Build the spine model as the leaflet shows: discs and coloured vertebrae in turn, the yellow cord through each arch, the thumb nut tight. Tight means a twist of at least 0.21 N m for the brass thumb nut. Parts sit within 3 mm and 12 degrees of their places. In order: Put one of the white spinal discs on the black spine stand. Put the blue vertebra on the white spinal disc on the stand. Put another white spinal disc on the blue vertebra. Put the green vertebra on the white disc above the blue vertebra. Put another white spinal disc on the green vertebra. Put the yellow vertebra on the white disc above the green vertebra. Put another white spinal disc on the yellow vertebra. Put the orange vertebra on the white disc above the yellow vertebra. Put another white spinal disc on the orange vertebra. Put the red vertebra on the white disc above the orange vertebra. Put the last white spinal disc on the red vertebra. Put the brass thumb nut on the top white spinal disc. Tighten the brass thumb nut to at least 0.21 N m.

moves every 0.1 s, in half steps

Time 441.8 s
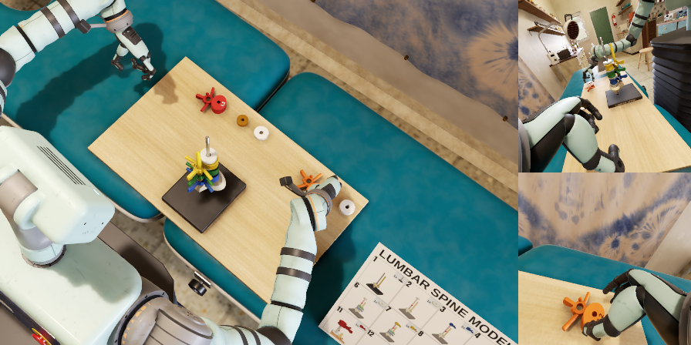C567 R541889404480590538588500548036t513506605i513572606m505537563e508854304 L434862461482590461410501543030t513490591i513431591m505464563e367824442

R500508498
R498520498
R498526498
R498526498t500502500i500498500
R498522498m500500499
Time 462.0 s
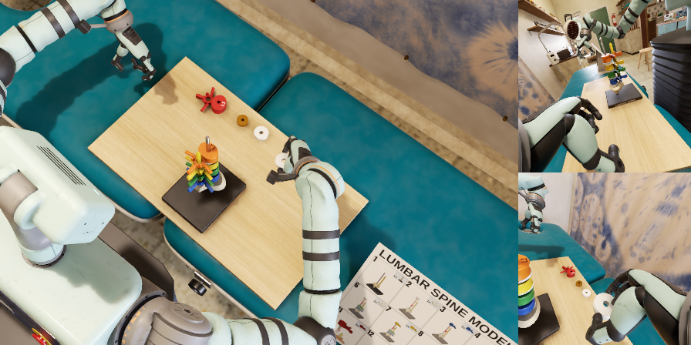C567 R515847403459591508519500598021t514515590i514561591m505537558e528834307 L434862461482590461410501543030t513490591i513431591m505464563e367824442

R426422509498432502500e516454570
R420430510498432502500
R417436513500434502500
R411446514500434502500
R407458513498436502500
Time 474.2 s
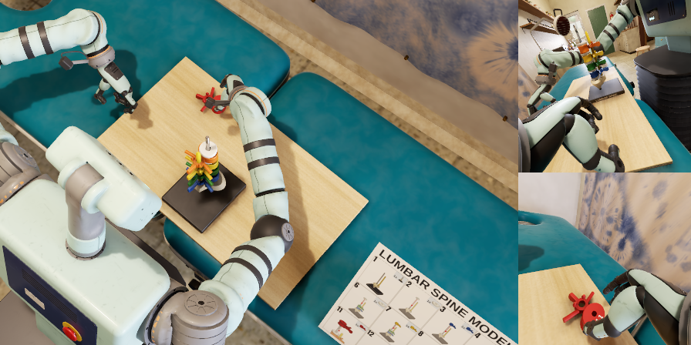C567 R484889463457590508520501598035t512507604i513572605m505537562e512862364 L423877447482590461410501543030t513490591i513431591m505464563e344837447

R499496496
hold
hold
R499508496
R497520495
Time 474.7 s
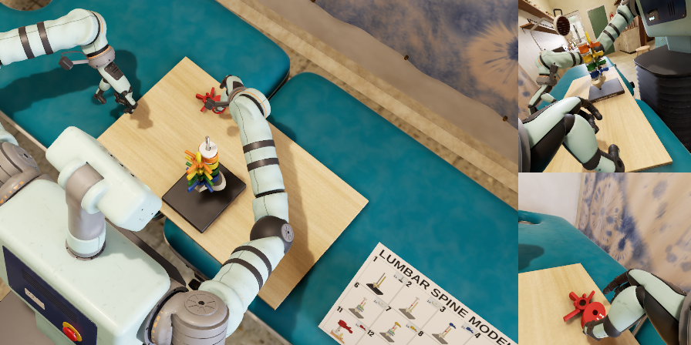C567 R484890463457590508520500598035t512507604i513572605m505537562e512862364 L423877447482590461410501543030t513490591i513431591m505464563e344837447

R497526495
R499526496t500503500i500496500
R499522496t500504500
R499516496t501508500i501492500m500500498
R500506498t500501500i500498500m500500501
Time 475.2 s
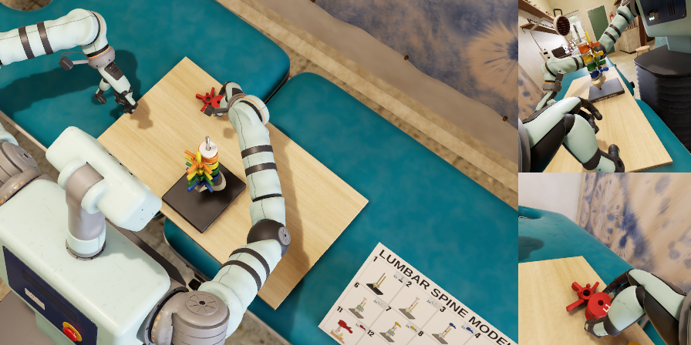C567 R483897462457590508520500598027t513512605i513566605m505537561e510865363 L423877447482590461410501543030t513490591i513431591m505464563e344837447

R500500498t499500500m500500501
Rt500498500i500502500m500500501
R501498496t500499500
Rt500505500i500495500
Ri500495500
R500496498t500505500
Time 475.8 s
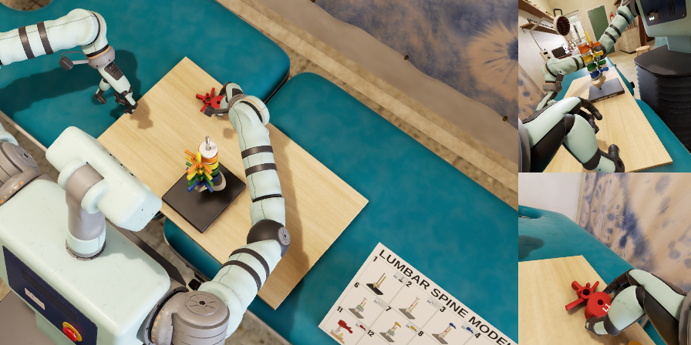C567 R483897462457590508520500598025t513513605i513564605m505537562e510865363 L423877447482590461410501543030t513490591i513431591m505464563e344837447

Rt500501500i500499500
Rt500505500i500496500m500500499
Rt501509499i501491499m500500497
Rt501511498i501489498
Rm500500497
Rt501512498i501488498m500500497
hold
Rm500500497
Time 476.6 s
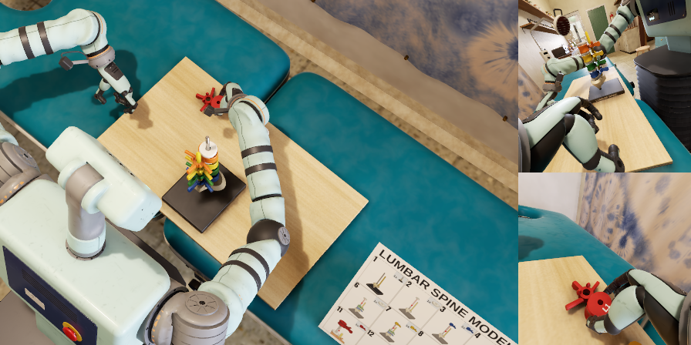C567 R483897462457590508520500598022t513515605i513563605m505537557e510865363 L423877447482590461410501543030t513490591i513431591m505464563e344837447

hold
hold
R499494496m500500498
R499488496
R499476496
R499462494502496500500t500512498m500501498
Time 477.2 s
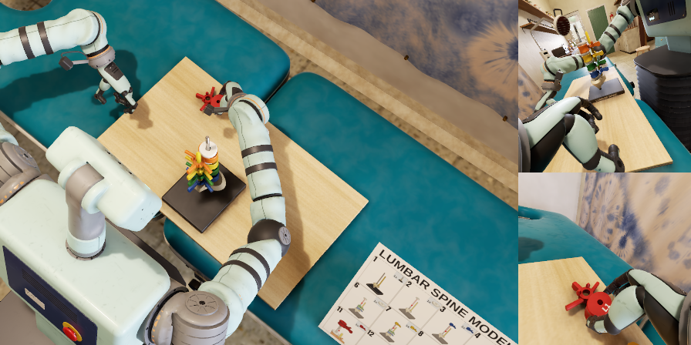C567 R483895462457590508520500598022t513515605i513563605m505537554e510864363 L423877447482590461410501543030t513490591i513431591m505464563e344837447

R496442482500486500500
R494426471500474500500
R492418461500462502500
R493420455500458502500
R494438462500466502500
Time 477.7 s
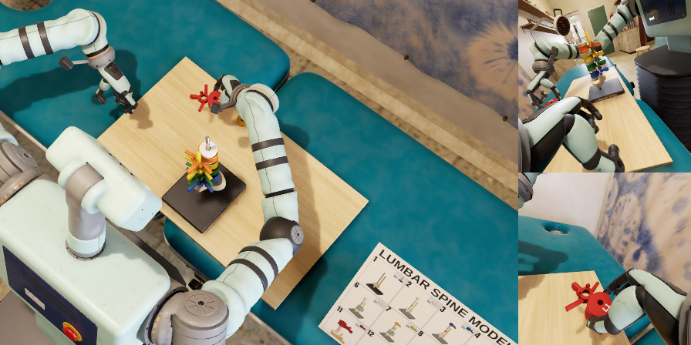C567 R482877454456590498494499600023t512515604i513563605m505538553e517858362 L423877447482590461410501543030t513490591i513431591m505464563e344837447

R497458476498478502500
R499478486498488502500
hold
hold
hold
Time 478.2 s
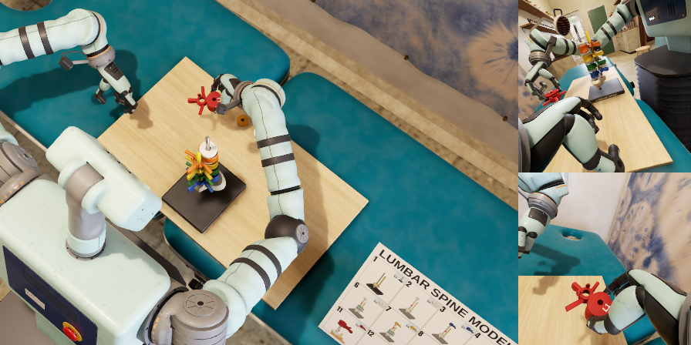C567 R481872451456589493483500599023t512515604i513563605m505538553e519856363 L423877447482590461410501543030t513490591i513431591m505464563e344837447

R500494498 L499494496
R499482496e500478500 L499484496e504488501
R499464496502500498500e497452496 L499468496e505472497
R499448494e491434494 L499452496502500500500e505460495
R499442494e487430495 L497444496e507456495
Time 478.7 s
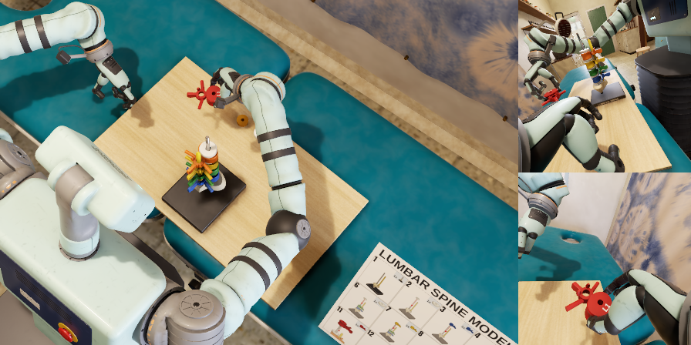C567 R481863451457590493483499599023t512515604i513563605m505538553e519847362 L422869447482591461410501543030t513490591i513431591m505464563e344831446

R501446496e485434497 L499444496e507456495
R502456498e483442497 L500454498e507462496
R502464500e481450498 L502462500e509466494
R500466498e479452498 L502464500e509468496
R500470498e477456496 L500470498500500500500e509470494
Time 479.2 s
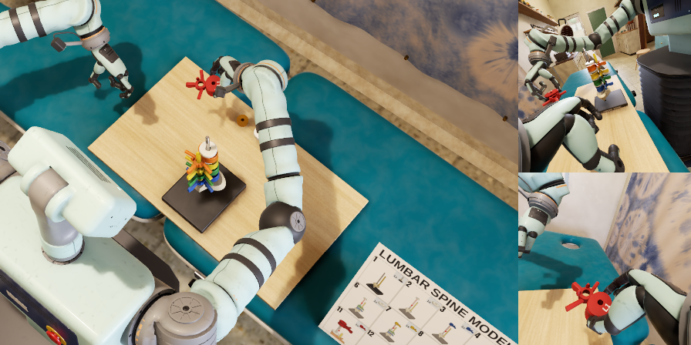C567 R481852451457590493483499599023t512515604i513563605m505538553e515831360 L423857447482590461410501543030t513490591i513431591m505464563e345819445

Re477468498 L499484496e509480494
R501498496498500500500
L502500498
R502498500
hold
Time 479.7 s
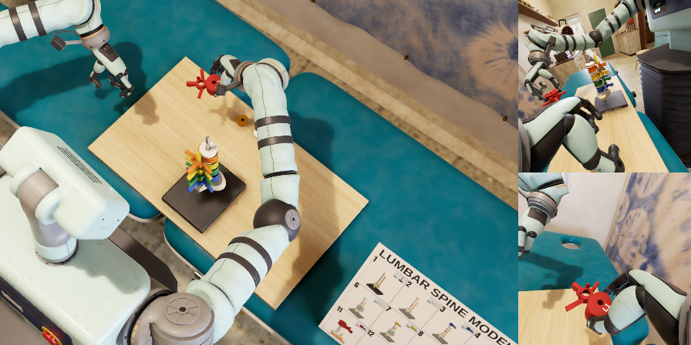C567 R481852451456590492483501599023t512515604i513563605m505538553e512827360 L423857447482590461410501543030t513490591i513431591m505464563e345817444

L499494496500500500500
R498486490502498500500
R497476486502494502500
R500458478500486502500
R499438464500478502500
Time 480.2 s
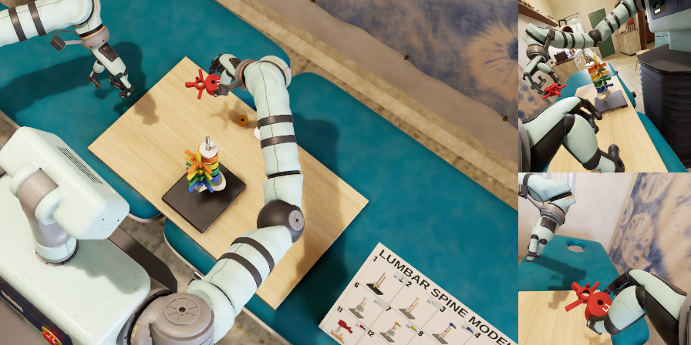C567 R481846448456589489476500597023t512515604i513563605m505538553e514825359 L423857447482590461410501543030t513490591i513431591m505464563e345817444

R498424449500468502500t502512498
R498418437500458500500
R496418427500452500500
R494424422498450502500
R495436415498446502500 L500496498
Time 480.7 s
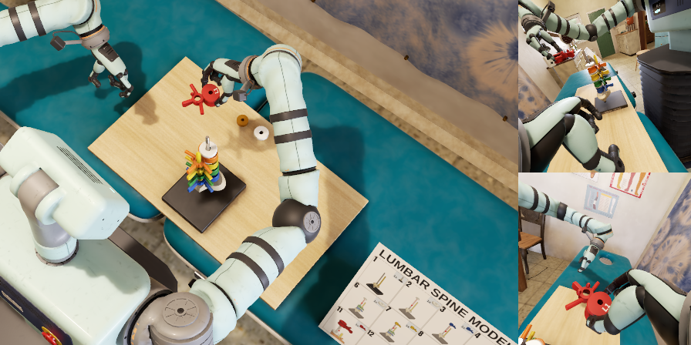C567 R480826429464589474439499579023t513515604i513563605m505538553e520817357 L423857447482590461410501543030t513490591i513431591m505464563e345817444

R492448408498444502500
R490464410496448501500
R490482420496454501500
R490500441498464502500
R493510463498478502500
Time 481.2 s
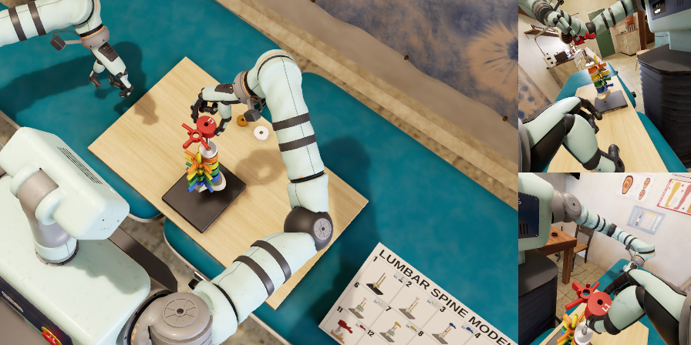C567 R478821409476589461413498549023t513515604i513563605m505538553e525814353 L422857447482590461410501543030t513490591i513431591m505464563e345817444

R496512480498490500500
R500510492
R499504496498498500500
hold
hold
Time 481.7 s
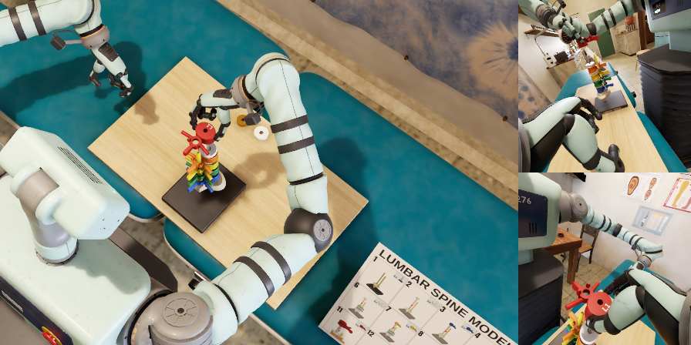C567 R478824408478588459411499546023t513515604i513563605m505538553e526815352 L423857447482590461410501543030t513490591i513431591m505464563e345817444

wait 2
R504500499
R506504501500498500500
R504504499t499512498
R501504496502500500500
R501504496
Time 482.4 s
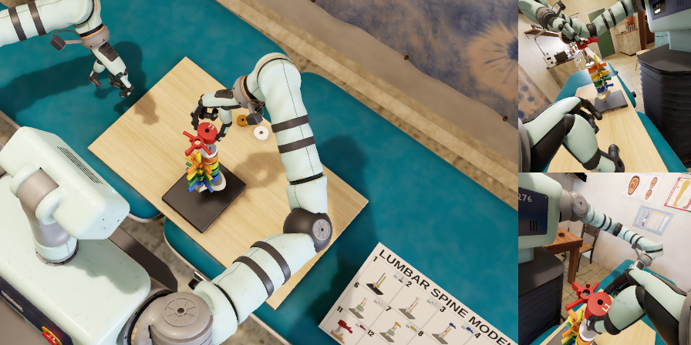C567 R478825408478589459411499546023t512515604i513563605m505538553e525816352 L423857447482590461410501543030t513490591i513431591m505464563e345817444

R499502496
R499502496
R500504498
R500504498
R501506496
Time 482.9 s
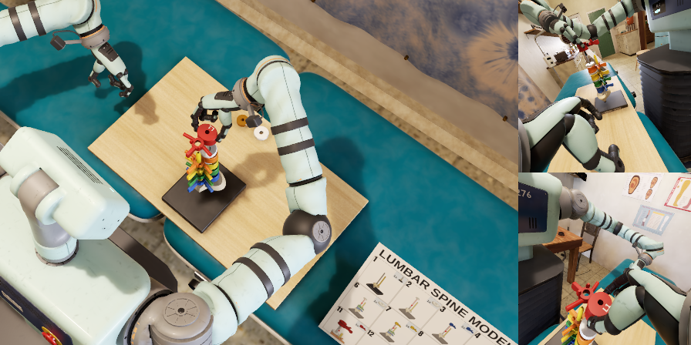C567 R478827408478589459411499546023t512515604i513563605m505538553e525817352 L423857447482590461410501543030t513490591i513431591m505464563e345817444

R501510496t502511498
R500512498
R500518498
R501524496e492524500
R501522496
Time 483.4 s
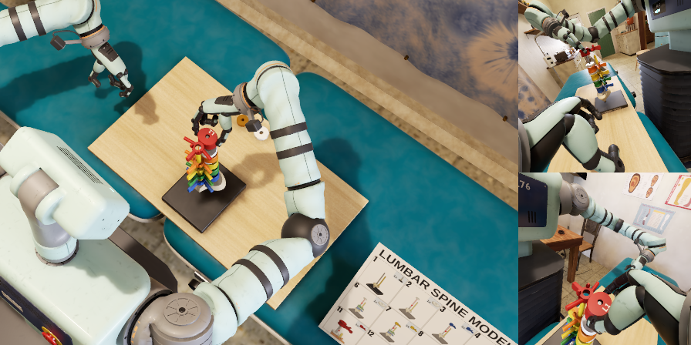C567 R479832408478589459411499546023t513515604i513563605m505538553e524821351 L423857447482590461410501543030t513490591i513431591m505464563e345817444

R499516496
R499512496
R500510498
R500510498
R500510498
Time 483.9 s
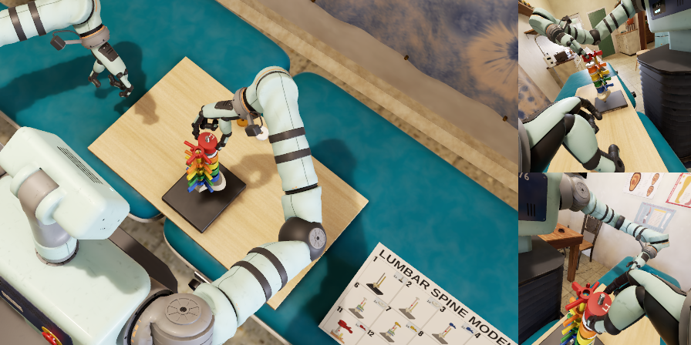C567 R478837408478589459411499546023t513515604i513563605m505538553e523824351 L423857447482590461410501543030t513490591i513431591m505464563e345817444

R499510496
R501508496
R502506498
R500506498
R499504496
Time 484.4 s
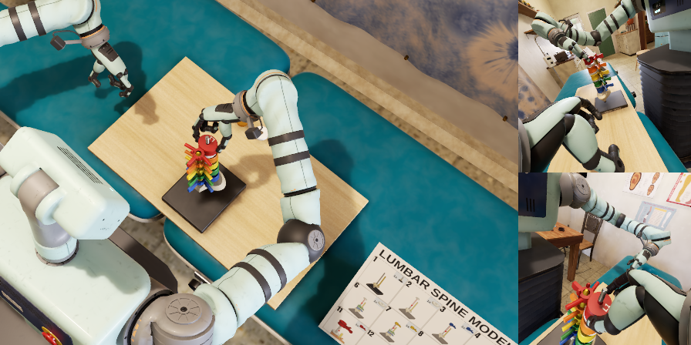C567 R478840408478589459411499546023t513515604i513563605m505538553e523826350 L423857447482590461410501543030t513490591i513431591m505464563e345817444

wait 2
Rt500506499i501494499
Rt499500500i500499500
Rt500499500i500501500
Rt500498500i500502500
Rt500498500i500502500
Rt500497500i500503500
hold
Rm500499504
R502494502t500496500i500504500m500499506
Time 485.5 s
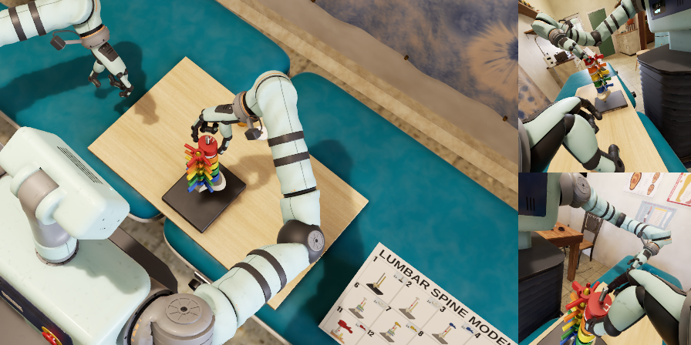C567 R478840408478589459411499546029t512511604i513568605m505537553e523826350 L423857447482590461410501543030t513490591i513431591m505464563e345817444

R506488511i500504500m500499507
R513482522m500500505
R521474535m500500504
R522470538
R519474533
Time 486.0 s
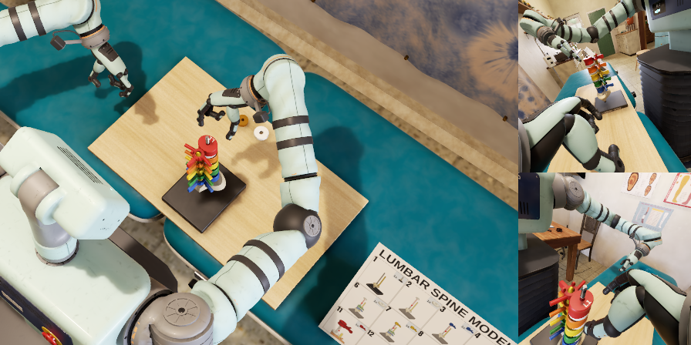C567 R483835416478588459411499546034t512507604i512571605m505536562e520819356 L423857447482590461410501543030t513490591i513431591m505464563e345817444

R513482522
R507490507
R502494498
hold
hold
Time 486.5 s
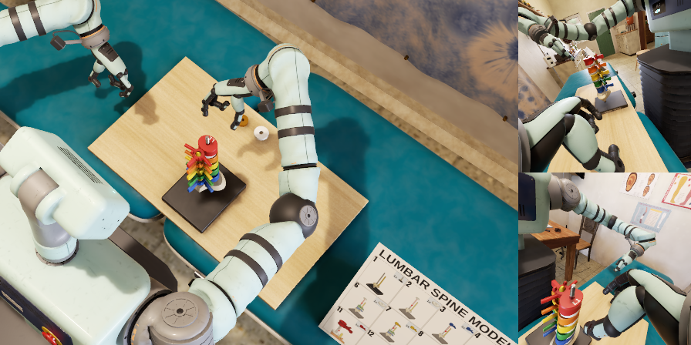C567 R484833419478589459411499546034t512507604i512571605m505536562e519815359 L423857447482590461410501543030t513490591i513431591m505464563e345817444

R507488493500504500500 L512498498500494500500
R516480487500510500500 L528498496500488500500
R529476472500520500500 L550500494500480500500
R540476455500528500500 L572504494500470500500
R544492436500530500500e552530424 L590510492502462500500
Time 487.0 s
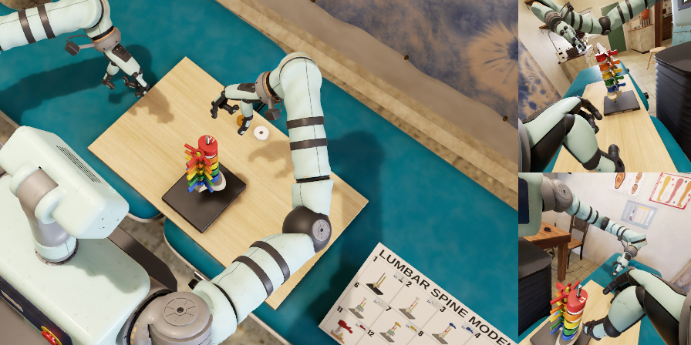C567 R490829414473589463419499558034t512507604i512571605m505536562e527816350 L433858447488590458404500529030t513490591i513431591m505464563e350820445

R541512420500528500500e547544411 L600516492502456500500
R530536414498522500500 L603520494502454500500
R517554413498516502500 L601524494502454498500
R503564416498512502500 L600530492502456498500
R494568418498508500500 L598534492502456498500
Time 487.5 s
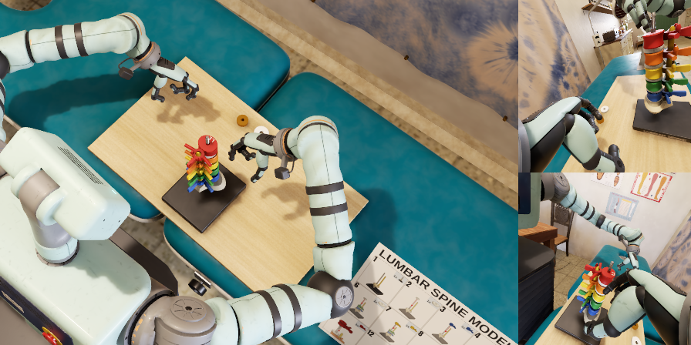C567 R496840392466589470432499573034t512507604i512571605m505536562e536831323 L462865445504590456401499488030t513490591i513431591m505464563e365827447

R484572420498506500500e489560416 L596538493502456498500
R476570423e480560420 L595544493502456500500
R474564432498502500500 L595548493502458500500
R474554444 L592550492504458497500
R478536462 L588554492504460497500
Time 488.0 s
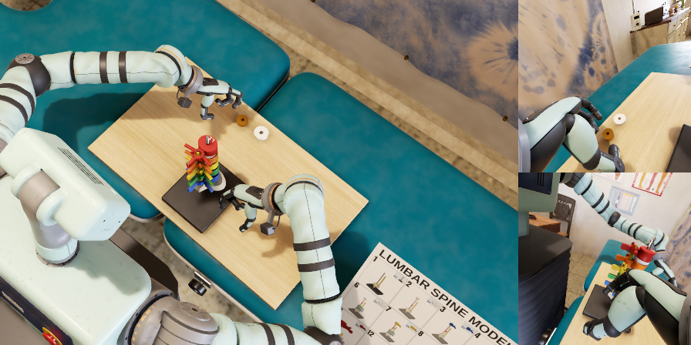C567 R491858373465589470435499576034t512507604i512571605m505536562e531845302 L489878444521590461413499451030t513490591i513431591m505464563e385837443

R485522475 L586556493502460500500
L578554494502464500500
R497500496 L564546495504470497500
L544532495504478497500
L526520497502486500500
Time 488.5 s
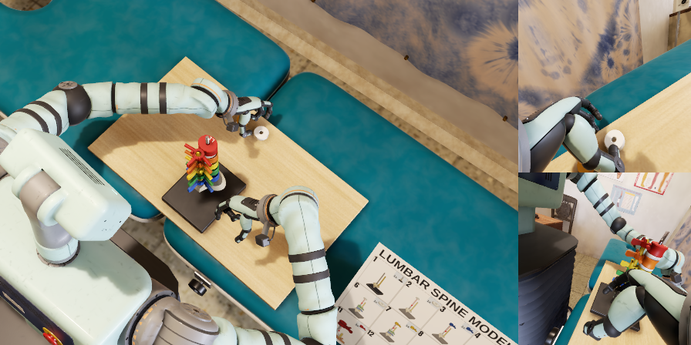C567 R489862370465589470435500576034t512507604i512571605m505536562e530846298 L508892443531590469431499428030t513490591i513431591m505464563e404845432

L510508498
hold
hold
hold
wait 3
R496498501 L498496500
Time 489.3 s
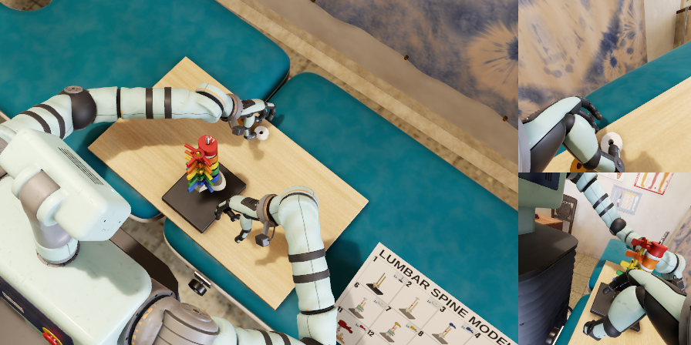C567 R489862370465589470435500576034t512507604i512571605m505536562e530846299 L510893443532590471433500426030t513490591i513431591m505464563e406846431

R494498501
hold
hold
hold
L496510499
L496524499
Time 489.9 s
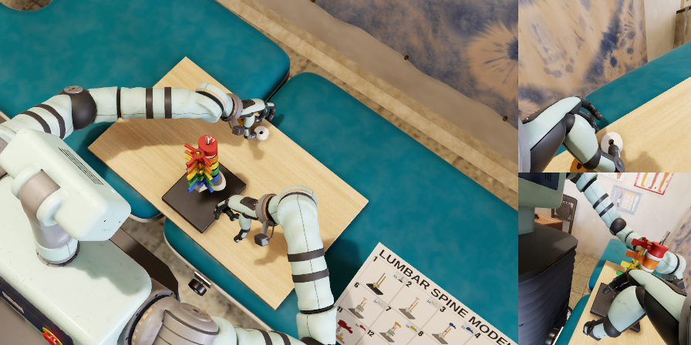C567 R489862370465589470435500576034t512507604i512571605m505536562e530847299 L510894443532590471433500426030t513490591i513431591m505464563e406846430

L496528499
L496528499t500498499i500502500
L498522498t500499500m500500499
L498514498t500499500
L498510498
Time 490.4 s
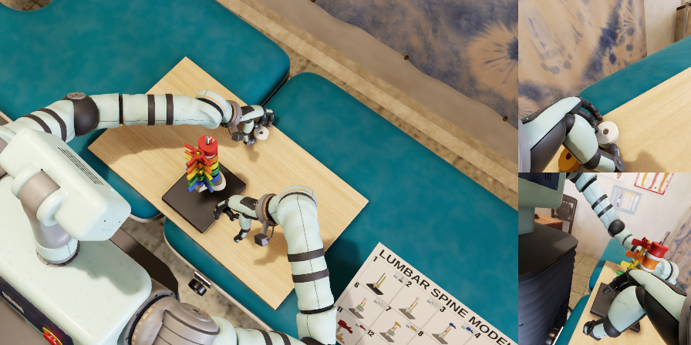C567 R489862370465589470435500576034t512507604i512571605m505536562e530847299 L510902443532590470433499426028t513489591i513433591m505464562e407848428

L498510498
Lm500500501
hold
Lt499495500i500505501
hold
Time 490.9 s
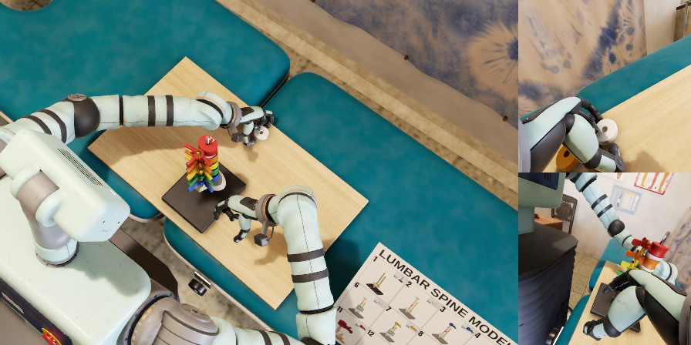C567 R489862370465589470435500576034t512507604i512571605m505536562e530847299 L510903443532590470433500426026t514488591i513434591m505464563e408848428

Li500505500
Lt500496500i501505500
hold
Lt499502500i500501500
L498502498t499501500i500501500m500500498
hold
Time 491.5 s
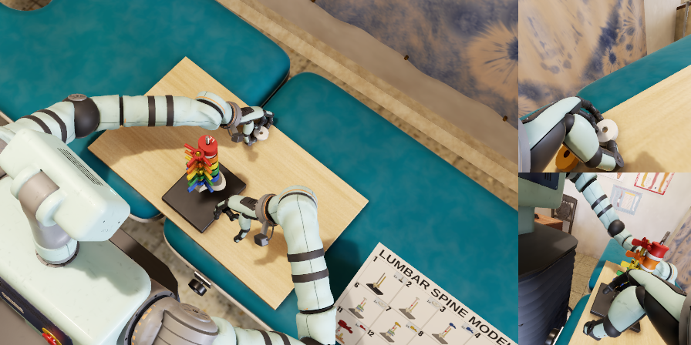C567 R489862370465589470435500576034t512507604i512571605m505536562e530847299 L510903443532590471433500426022t514485590i514437591m505464562e408848428

Lt499500500i500502500m500500497
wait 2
L498498498
L498496498m500500499
L498488498
L496478499t500499500
L496460499500502500500t500498500m500500499
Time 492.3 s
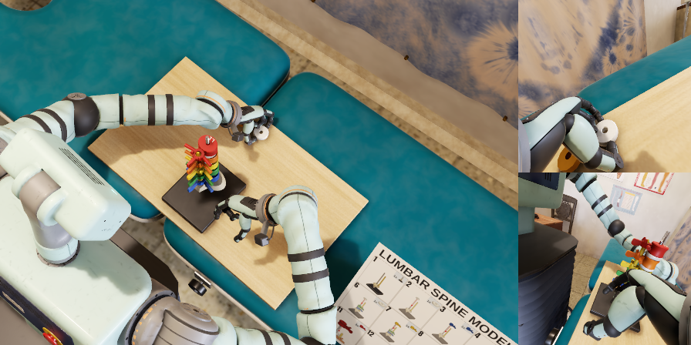C567 R489862370465589470435500576034t512507604i512571605m505536562e530847299 L510901443532590471433500426022t513485590i514438591m505464559e407848428

L497444495500506500500
L495424493500514500500i500502500
L490408492500520500500
L487398486500528500500
L484394483498534500500
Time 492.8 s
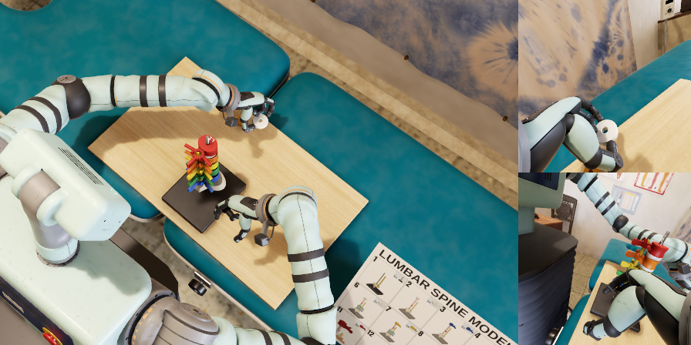C567 R489862370465589470435500576034t512507604i512571605m505536562e530847299 L508880441527590467422500437021t513485591i514438592m505464558e403840436

L482392479498536500500
L479392476498538500500
L476396470498540500500
L471398467498540500500
L468402462498542500500
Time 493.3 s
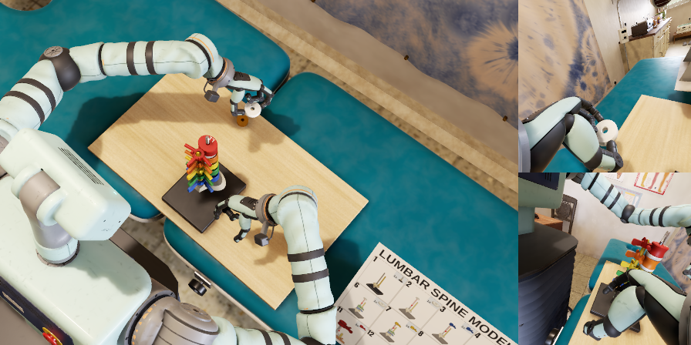C567 R489862370465588470435500576034t512507604i512571605m505536562e530847299 L502852434514590459405500468021t513485591i514438592m505464558e400826445

L463406456498544500500
L458412451498546500500
L452420444498550500500
L447432437498552500500
L443446432498552500500
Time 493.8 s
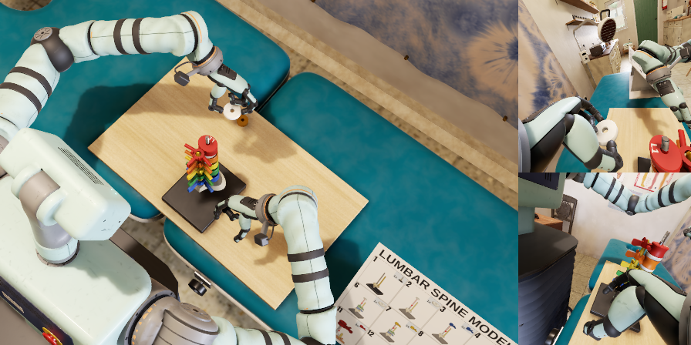C567 R489862370465589470435500576034t512507604i512571605m505536562e530847299 L489830419495590457401500511021t513485591i514438592m505464558e399816449

L444466436498548502500
L452486444498542502500
L467502460498530500500
L481512475498516500500
L490512490
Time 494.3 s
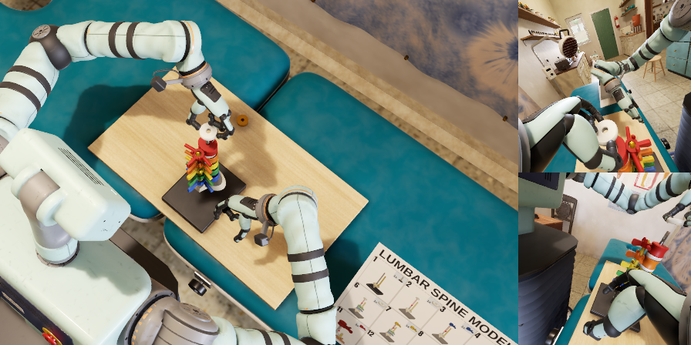C567 R489862370465589470435500576034t512507604i512571605m505536562e530847299 L478828407482590461409500542021t513485591i514438592m505464558e399815449

L495508497
hold
L498498498500502500500
hold
hold
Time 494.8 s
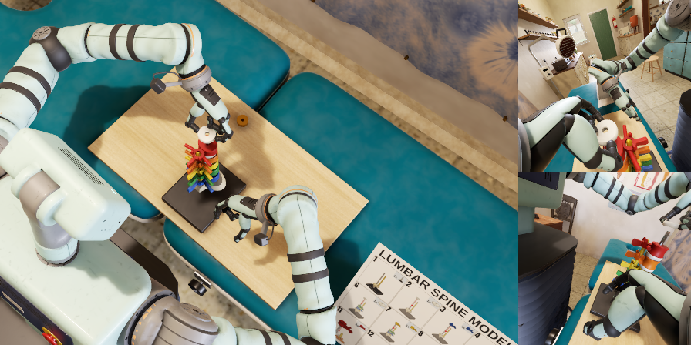C567 R489862370465589470435500576034t512507604i512571605m505536562e530847299 L478829407481590461410500543021t513485591i514438592m505464558e399816449

hold
L498502500t501498500i500503499
L498506500
L498506498
L498504498t500497499
L498504498
